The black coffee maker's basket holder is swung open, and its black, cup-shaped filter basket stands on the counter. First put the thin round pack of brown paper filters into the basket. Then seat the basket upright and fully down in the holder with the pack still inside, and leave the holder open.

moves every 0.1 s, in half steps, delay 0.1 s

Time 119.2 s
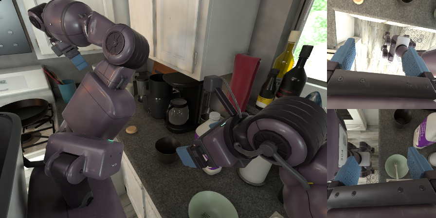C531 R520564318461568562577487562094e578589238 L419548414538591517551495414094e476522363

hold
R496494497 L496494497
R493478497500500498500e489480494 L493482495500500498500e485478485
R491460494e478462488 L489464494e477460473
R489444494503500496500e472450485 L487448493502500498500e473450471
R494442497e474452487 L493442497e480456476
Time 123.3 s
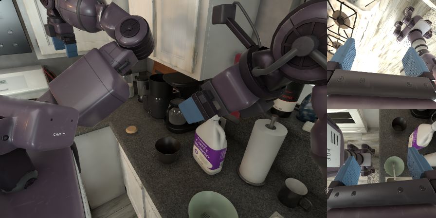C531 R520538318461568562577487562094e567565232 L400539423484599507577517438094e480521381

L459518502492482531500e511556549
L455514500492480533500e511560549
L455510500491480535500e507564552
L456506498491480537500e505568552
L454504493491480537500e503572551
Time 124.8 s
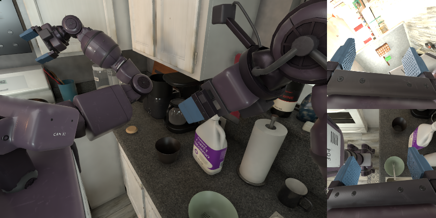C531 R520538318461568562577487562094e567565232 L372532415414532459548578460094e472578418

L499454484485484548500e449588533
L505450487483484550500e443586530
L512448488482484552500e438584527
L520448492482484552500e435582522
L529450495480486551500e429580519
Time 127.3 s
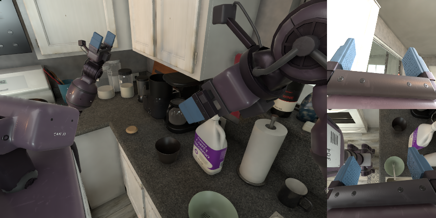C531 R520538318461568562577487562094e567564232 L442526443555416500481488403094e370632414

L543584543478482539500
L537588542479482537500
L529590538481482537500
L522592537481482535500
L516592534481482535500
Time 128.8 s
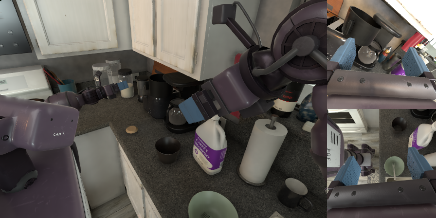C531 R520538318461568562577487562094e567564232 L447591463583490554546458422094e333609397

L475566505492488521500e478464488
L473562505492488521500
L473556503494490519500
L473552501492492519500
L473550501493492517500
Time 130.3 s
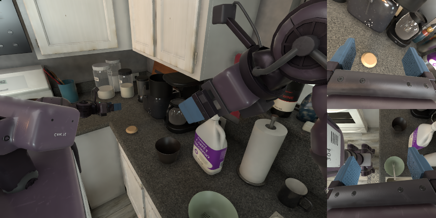C531 R520538318461568562577487562094e567565232 L430624464567527569574472439094e324590391

L496504499
hold
hold
hold
L506510503497498506500
L511522504494498511500
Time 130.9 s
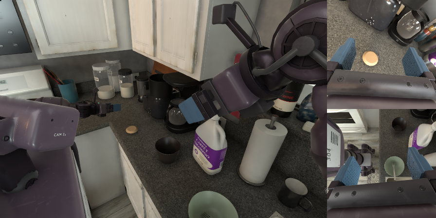C531 R520538318461568562577487562094e567565232 L429624464567528569574472439094e324589391

L521538508488498518500
L529552509483496523500
L536564513480496529500
L539568511478496532500e584438583
L539570511476496532500e595438581
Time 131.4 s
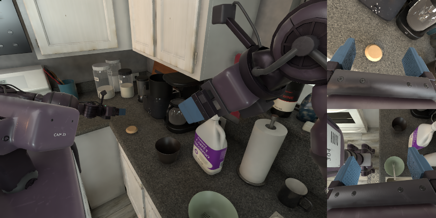C531 R520538318461568562577487562094e567565232 L435635466559546566580478444094e334578405

L535566509478496530500e606430575
L527550507483498525500e597438559
L517534505488498518500e570462538
L511522504492498513500e537488521
L508522501492498511500e520510514
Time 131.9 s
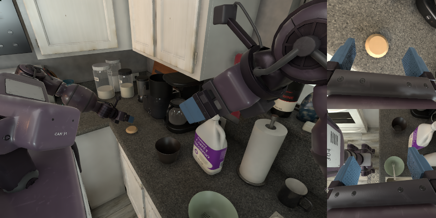C531 R520538318461568562577487562094e567564232 L443649469543569558586489449094e358564422

L511520504492498511500
L513524505492498511500
L519532508489498516500e506566513
L523546506486498522500e513590517
L528544505486498522500
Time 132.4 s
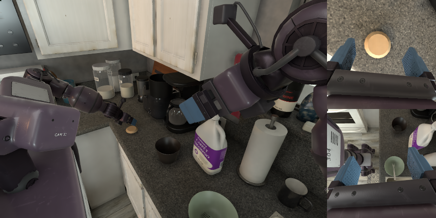C531 R520538318461568562577487562094e567564232 L446656470533578553588495452094e360577425

L520534504489498516500
L512512502494500509500
hold
hold
hold
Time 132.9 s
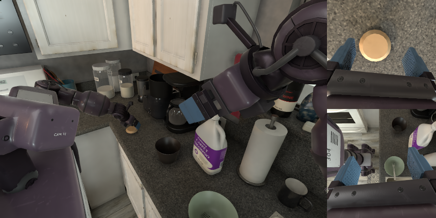C531 R519538318461568562577487562094e567564232 L449661471525585547588501453094e363584427

L500510508
L497518516
L496530522
L496534522
L497536516
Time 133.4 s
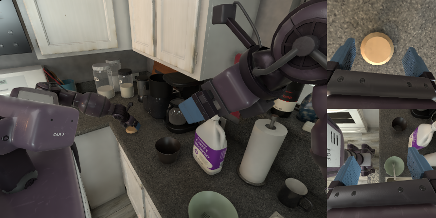C531 R520538318461568562577487562094e567565232 L449666474525585547588501453094e364589427

L499532508
L500522502
L500514502
hold
hold
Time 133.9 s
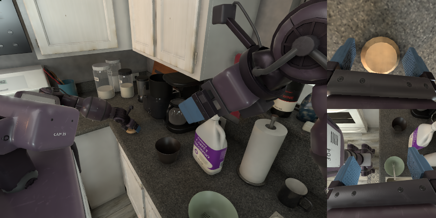C531 R520538318461568562577487562094e567565232 L448672476525585547588501453094e365594427

hold
L500500500500500498497
hold
L500500500500500500500
L500500500500500500497
hold
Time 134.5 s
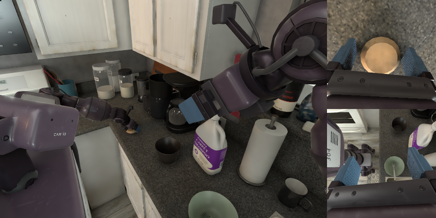C531 R520538318461568562577487562094e567565232 L448672476525584548588500453088e364594427

L500500500500500500497
hold
L500502500500500500497
hold
L500500500500500500497
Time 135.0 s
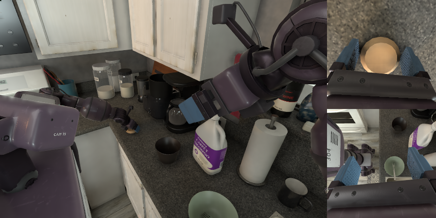C531 R520538318461568562577487562094e567565232 L448672476525584548588500453082e364594427

hold
L500500500500500500497
hold
L500500500500500500497
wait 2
L508492491498498500500
L518482481498494500500
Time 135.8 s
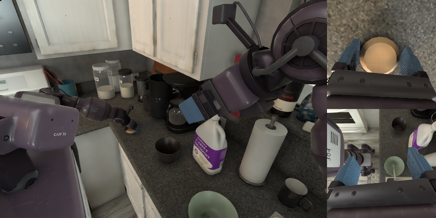C531 R520538318461568562577487562094e567565232 L449672475525584547588500453078e365594427

L533464465496488501500
L544450451494484501500
L555438443492482500500
L558436438491482502500
L561434436491480502500
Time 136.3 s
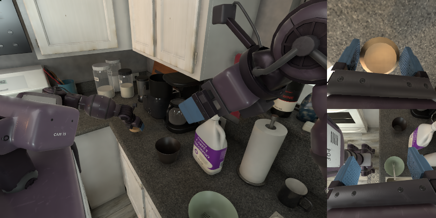C531 R520538318461568562577487562094e567564232 L459661465519587546593498464078e368593429

L561434434491480502497
L561436434490480500500
L562440432490478500500e566536515
L564454431489476502500e581548513
L569468425487474502500e596554510
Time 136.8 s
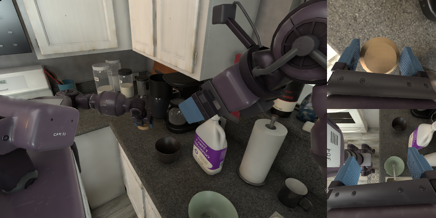C531 R519538318461568562577487562094e567564232 L476644446509591541599497484078e386602433

L572484422486472501500e605556503
L572492418486468501500e610542500
L573500416485466503500e611512503
L573502416485468503500e609486504
L570502420486470501500e601472503
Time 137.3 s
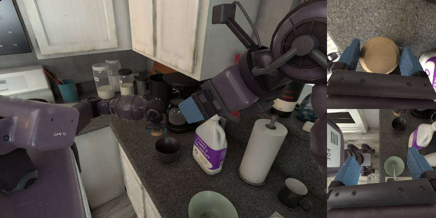C531 R520538318461568562577487562094e567564232 L495642425498595530599499512078e414608435

L563502426486472501500e591466501
L547500446490478500500e567466498
L531500465494486501500e545474498
L515500483496494499500e520484500
hold
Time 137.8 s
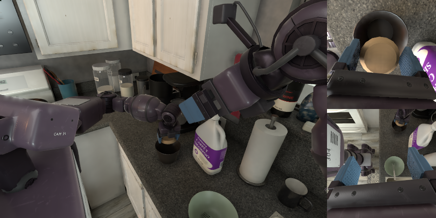C531 R520538318461568562577487562094e567565232 L506642413493597522596501529078e429601435

hold
hold
L500506500494500499500
L500518502491500496500
L499536504483500495500
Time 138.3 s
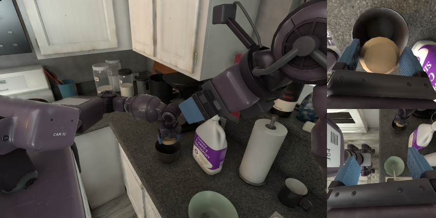C531 R520538318461568562577487562094e567564232 L507643413494598520596501529078e429601435

L497548504477500494500
L500554502477500494500
L500554502481500494500
L500552498487500495500
L500544500
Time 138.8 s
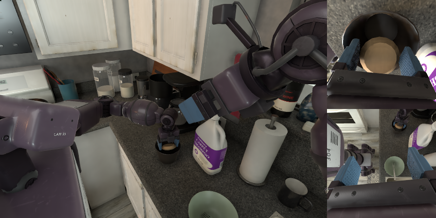C531 R520538318461568562577487562094e567564232 L506655414499600503596501529078e423608434

L500532498496500499500
L500520500498500500500
hold
L500502500
hold
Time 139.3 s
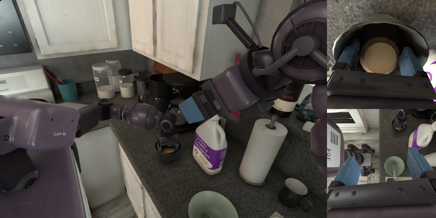C531 R520538318461568562577487562094e567564232 L506661414500600500596500529078e422611433

hold
L500500500500500500504
hold
hold
hold
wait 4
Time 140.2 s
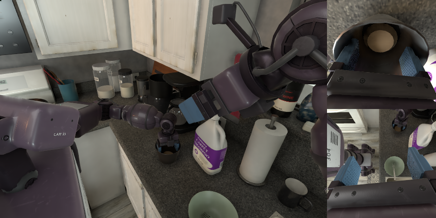C531 R520538318461568562577487562094e567564232 L506661414500600500596500529082e422611433

L500486500500500500497
L500468500
L498438498
L494418497
L487402493500500500497
L478400490500500500497
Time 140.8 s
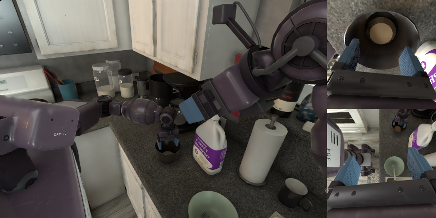C531 R520538318461568562577487562094e567564232 L505648413500600500596500529078e422604435

L473410493503498494500
L475426501506496489497
L485444517512494480500
L496456532515494474497
L504466542516492468500
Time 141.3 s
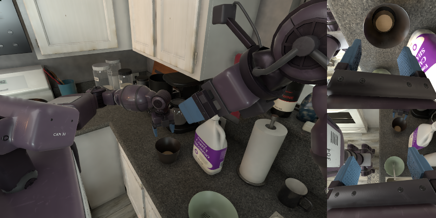C531 R520538318461568562577487562094e567565232 L500628414510599507594488531070e413595438

L506470544518492467497
L506470546518492467500
L506468546518492467497
L506468546519492465500
L506466546519492465500
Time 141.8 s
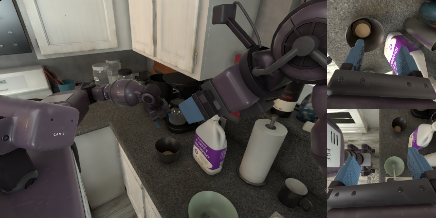C531 R520538318461568562577487562094e567565232 L502620425537590524584457533064e401590438

L503466547518490467500
L503466547518490467500
L504466545519492465500
L504466545519492465497
L504464545518492467500
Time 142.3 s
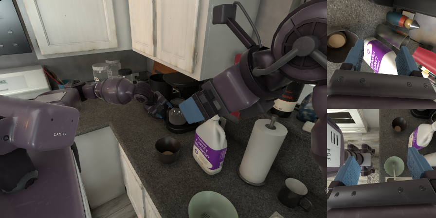C531 R520538318461568562577487562094e567565232 L502612436556572540567432530064e392588437

L504464545518490467497
L502464545519490465500
L500464545519492465500
L500464545519492465500
L502464545518490467500
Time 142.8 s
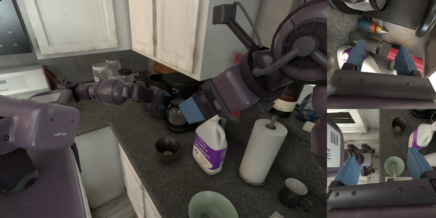C531 R520538318461568562577487562094e567564232 L503602449572542556538410519061e384590435

L502464545518490467500
L500464545518492467500
L498466542518492467500
L499468538516492468500
L499476528513492476500
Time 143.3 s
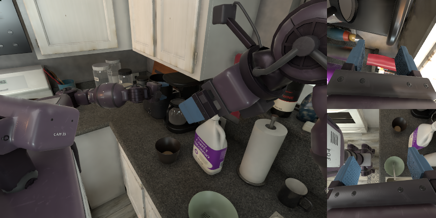C531 R520538318461568562577487562094e567564232 L503593460575511566510401505061e383601433

L498486520509494485500
L498494510
hold
hold
hold
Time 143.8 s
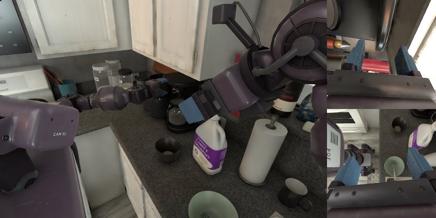C531 R520538318461568562577487562094e567564232 L503590463573501568501400500061e383605432

L505500505
L512500512
L520502522
L529504530
L536504537
L539504540
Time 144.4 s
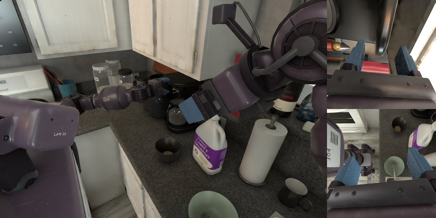C531 R520538318461568562577487562094e567564232 L507591468573501568501400500061e389607433

L540502538
L536502533
L526500525
L515500515
L507498507
